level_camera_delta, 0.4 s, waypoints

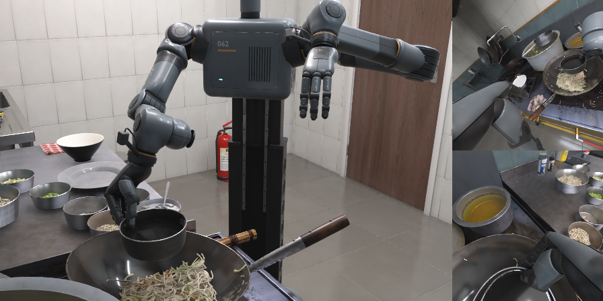R -221 465 880, 19 78 -60, -79 48 37, 0, tips 15 34 123, 23 46 123, 6 51 126, -13 48 121. L 194 239 1019, 0 100 0, 26 0 97, 96, tips 17 13 122, 29 -106 123, 6 -107 125, -18 -107 121. Camera 636, 0 32 95, 100 1 0

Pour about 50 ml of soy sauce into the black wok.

R471470517498499500500t507533484i498482490m500487493r500496498 L500500501500500500500
